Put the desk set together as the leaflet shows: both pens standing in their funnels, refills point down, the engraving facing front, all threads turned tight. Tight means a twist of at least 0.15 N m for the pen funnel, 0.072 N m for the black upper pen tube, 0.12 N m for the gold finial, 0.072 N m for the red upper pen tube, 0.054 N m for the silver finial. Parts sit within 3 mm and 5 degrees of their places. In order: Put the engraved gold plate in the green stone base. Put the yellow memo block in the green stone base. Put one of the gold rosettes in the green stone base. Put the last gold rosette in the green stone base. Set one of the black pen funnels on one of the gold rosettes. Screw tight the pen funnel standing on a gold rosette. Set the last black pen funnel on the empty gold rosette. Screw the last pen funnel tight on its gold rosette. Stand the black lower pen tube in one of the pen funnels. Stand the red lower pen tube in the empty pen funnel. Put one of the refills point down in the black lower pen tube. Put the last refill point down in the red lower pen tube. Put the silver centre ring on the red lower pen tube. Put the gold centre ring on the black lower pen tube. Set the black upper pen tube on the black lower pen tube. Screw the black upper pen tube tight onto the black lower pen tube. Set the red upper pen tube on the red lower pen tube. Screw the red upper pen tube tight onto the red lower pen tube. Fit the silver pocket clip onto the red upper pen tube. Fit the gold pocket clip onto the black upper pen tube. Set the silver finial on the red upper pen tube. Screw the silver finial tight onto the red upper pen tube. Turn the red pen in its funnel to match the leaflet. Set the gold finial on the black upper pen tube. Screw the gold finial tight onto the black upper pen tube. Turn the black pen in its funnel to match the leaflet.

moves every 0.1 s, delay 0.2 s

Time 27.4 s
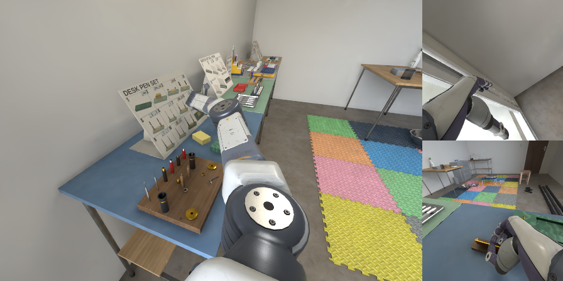C535 R518609459522577559593501464000t518535606i520548605m507543568r490543557l479540554e513561365 L388573141500600500593500463096t515512623i521394624m504394625r487393622l472396602e456581096 E432534

R499504501m500500497l500501498
R499498501
R499493501
R499488501m500501499l500501499
R499486500t501513492i502489492
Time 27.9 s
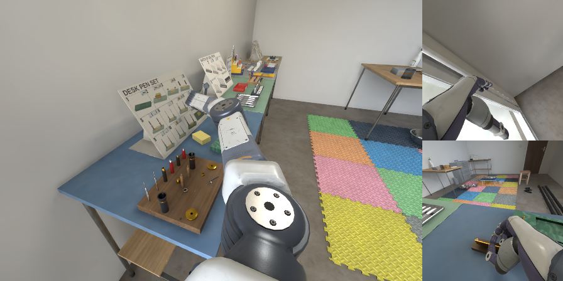C535 R518608459523577559593501464000t518536607i520549606m507543564r490544556l478541552e514560365 L388572141500600499593500463096t515512623i521394624m504394625r487393622l472396602e456580095 E432534

R500487500t500508495i501493495m500501499r500500499
R501492500t500506496i501495496m500501499
hold
hold
Rt500508497i501493496
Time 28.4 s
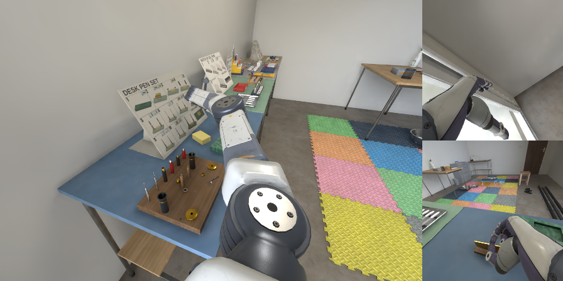C535 R517603459523577559593501463000t518536606i520549606m507545562r490544555l478542551e515558365 L388572141500600500593500463096t515512623i521394624m504394625r487393622l472396602e456581095 E432534

hold
hold
R500499498500496500500
R500499496500491500500t500508496i501492494
R502499494500487500500
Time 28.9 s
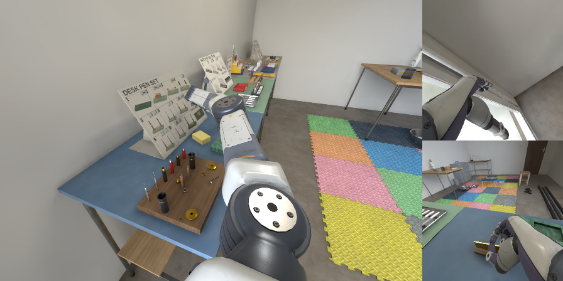C535 R517602459522577560594500466000t518536607i520549607m507545562r490544555l478542551e518557365 L388572141500600500593500463096t515512623i521394624m504394625r487393622l472396602e457581095 E432534

R502500492500485500500
R501500491500483501500
R501499491500481501500
R501499491500480500500t501509496i502491494
R501500492500481500500t501511495i502490493
